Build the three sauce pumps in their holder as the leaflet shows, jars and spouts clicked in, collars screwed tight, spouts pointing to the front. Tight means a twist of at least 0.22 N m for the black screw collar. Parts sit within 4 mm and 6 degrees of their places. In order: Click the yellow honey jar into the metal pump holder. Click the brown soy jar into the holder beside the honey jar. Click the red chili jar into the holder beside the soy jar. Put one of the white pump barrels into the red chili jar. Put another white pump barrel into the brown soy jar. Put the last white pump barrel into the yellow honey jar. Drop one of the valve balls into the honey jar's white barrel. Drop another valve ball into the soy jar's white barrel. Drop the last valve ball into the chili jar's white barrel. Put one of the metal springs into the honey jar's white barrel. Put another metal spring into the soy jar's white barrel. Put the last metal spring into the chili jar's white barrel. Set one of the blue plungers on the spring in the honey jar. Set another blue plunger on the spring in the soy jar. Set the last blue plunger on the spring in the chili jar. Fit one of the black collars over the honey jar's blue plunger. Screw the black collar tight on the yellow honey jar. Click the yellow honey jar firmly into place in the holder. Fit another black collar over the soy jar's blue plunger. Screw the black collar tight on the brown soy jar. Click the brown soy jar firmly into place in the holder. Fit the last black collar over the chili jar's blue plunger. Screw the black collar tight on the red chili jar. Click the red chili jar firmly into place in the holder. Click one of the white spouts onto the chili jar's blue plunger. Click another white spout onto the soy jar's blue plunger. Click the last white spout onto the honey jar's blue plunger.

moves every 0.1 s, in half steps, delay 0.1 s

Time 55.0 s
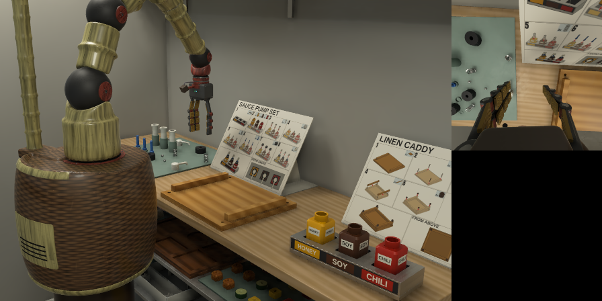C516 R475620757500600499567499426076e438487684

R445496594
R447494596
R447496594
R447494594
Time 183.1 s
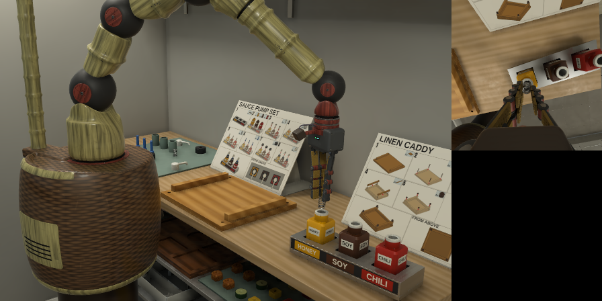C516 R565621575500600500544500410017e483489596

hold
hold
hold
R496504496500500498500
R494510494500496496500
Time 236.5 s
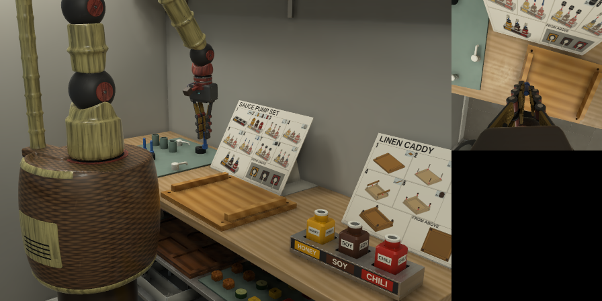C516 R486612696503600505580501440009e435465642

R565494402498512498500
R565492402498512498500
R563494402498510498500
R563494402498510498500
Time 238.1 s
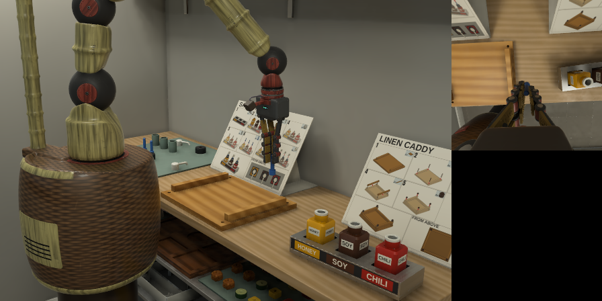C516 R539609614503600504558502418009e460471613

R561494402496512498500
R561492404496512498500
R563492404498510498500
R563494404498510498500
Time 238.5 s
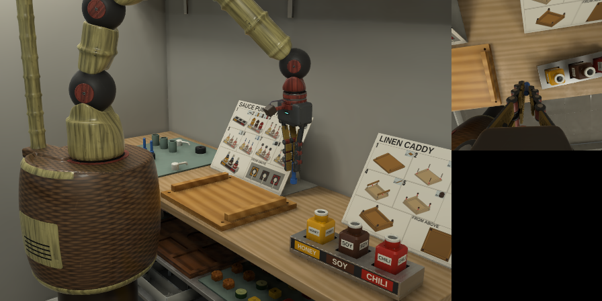C516 R552608594504600503551501414009e469476604

R559502406498510500500
R554510416498510500500
R532530446
R510542479
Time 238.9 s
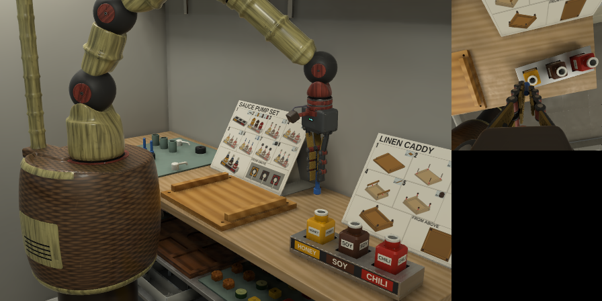C516 R565610575504600503545501411009e478484596

R496532500
hold
hold
hold
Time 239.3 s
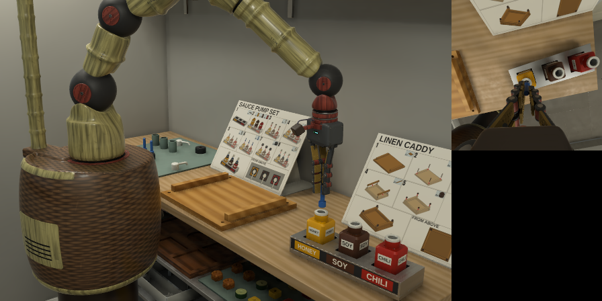C516 R565616574504600502545500411009e479486595

hold
hold
Re510494499
R496498504
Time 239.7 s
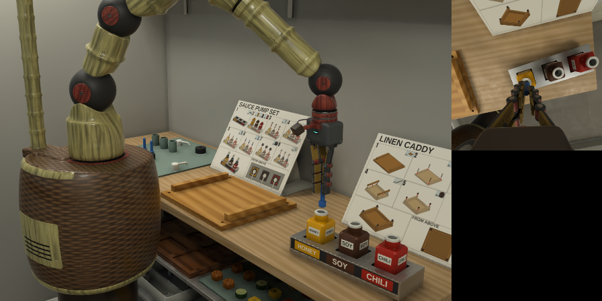C516 R565616574504600502545500411009e480485595

hold
hold
hold
R496506498500502502500
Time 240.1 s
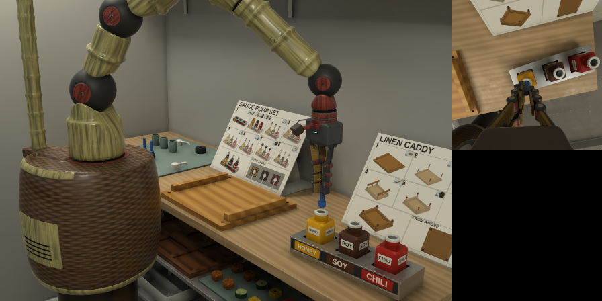C516 R565616575504600502545500411009e480485596

R496516498500498504500
R496516500500484504500
R498506500500470502500
R498500500500464500500
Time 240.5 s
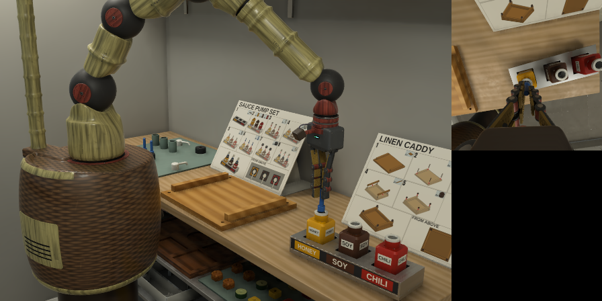C516 R565620575501600502554501416009e482488595

R496498500500462500500
R496500500500462500500
R498500500500462498500
R498502500500462498500
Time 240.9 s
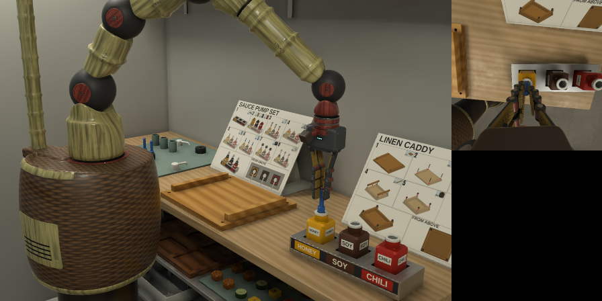C516 R565620575501600502575501434009e483488595

R496500500500466500500
R496498500500478500500
hold
hold
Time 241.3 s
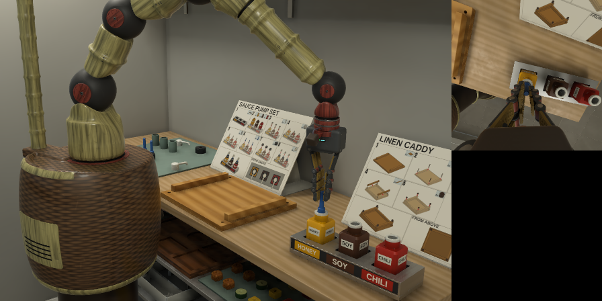C516 R565621575501600503585501448009e483488595

hold
hold
hold
R496496500
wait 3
R496502500
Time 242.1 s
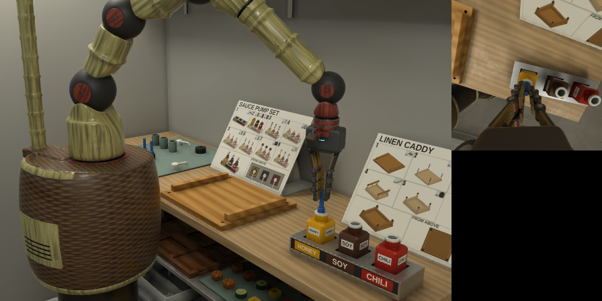C516 R565621575501600502585501448009e483488595

R496508500
R496512500
R496510500
R496504500
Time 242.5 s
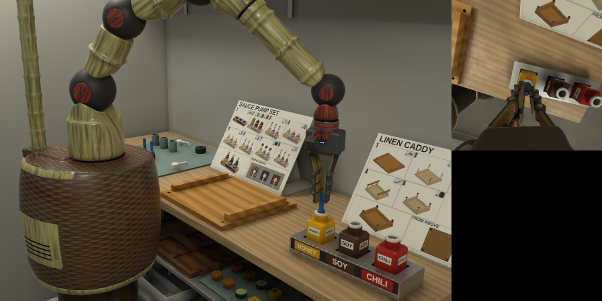C516 R565623575501600503585501448009e484490595

R496500500
hold
hold
R496496500500500500519
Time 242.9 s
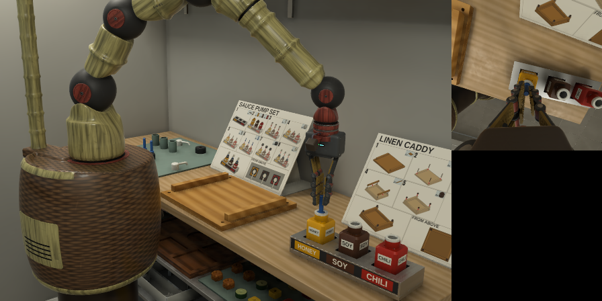C516 R565624575501600503585501448009e484490595

hold
hold
hold
hold
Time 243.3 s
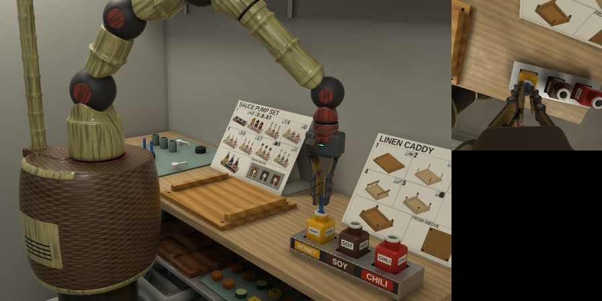C516 R565624575501600503585500448009e484490595

hold
hold
hold
R498482502
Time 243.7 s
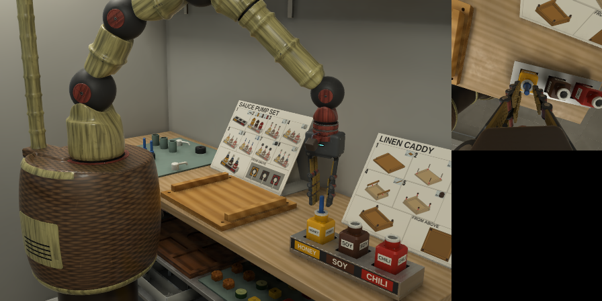C516 R565624575501600503585501448028e484490595

R496456504
R485436519
R467432546500502500500
R451444571
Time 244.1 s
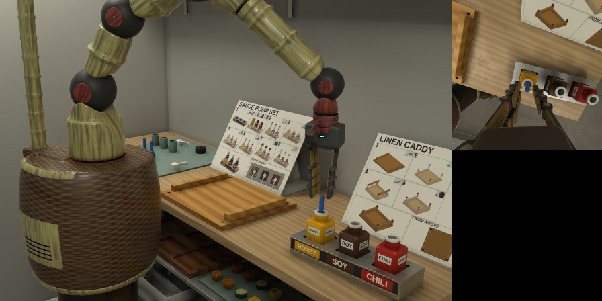C516 R563615578501600502585500447028e478482598

R444464586500502502500
R439482592500504502500
R439490594
R439488592502502502500
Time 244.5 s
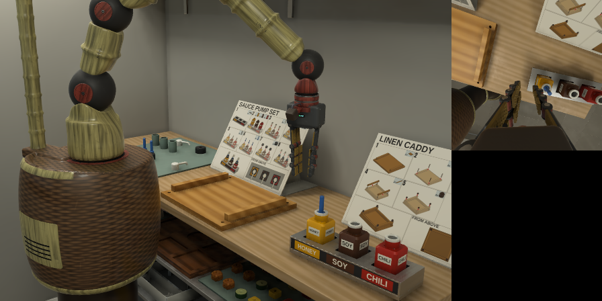C516 R552609596501600501584500445028e468474608

R437486592502504502500
R435486592
R437486592500502500500
R437486592502502500500
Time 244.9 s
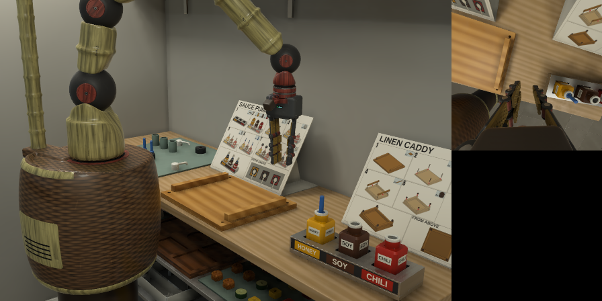C516 R539606616501600501583500444028e457468616

R437488594502504502500
R439492594
R439498594502502502500
R437502592502504500500
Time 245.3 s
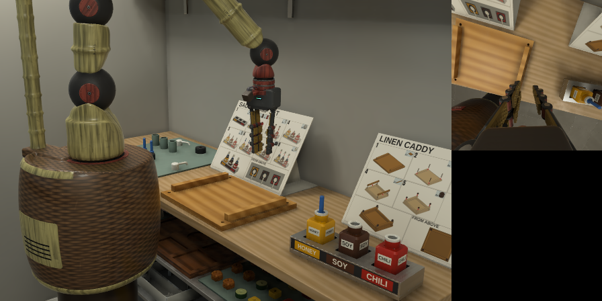C516 R526605636501600501581500442028e449465623

R437504592
R437506594502502502500
R439508594502502502500
R439510594502504502500
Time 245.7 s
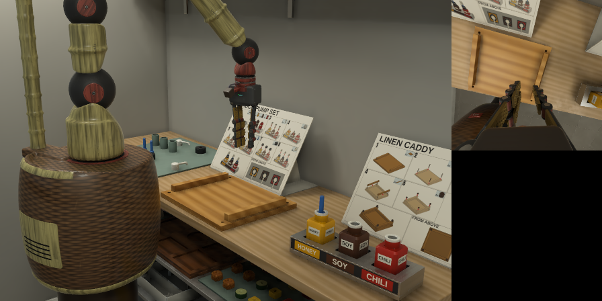C516 R514606655501600501580500440028e443463630

R439510594e493498538
R439510594502502500500e493500540
R439510592502504500500
R437512592
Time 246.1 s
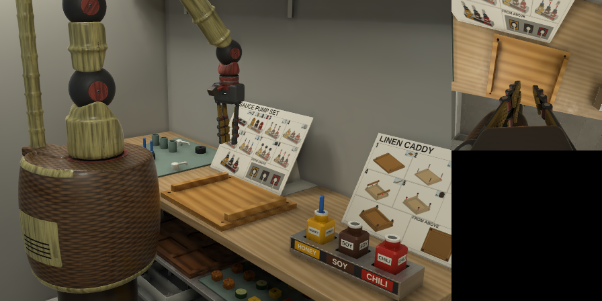C516 R501609675501600500579499438028e440463638

R437510592502502502500
R439510592502502502500
R439510594502504502500
R441510594
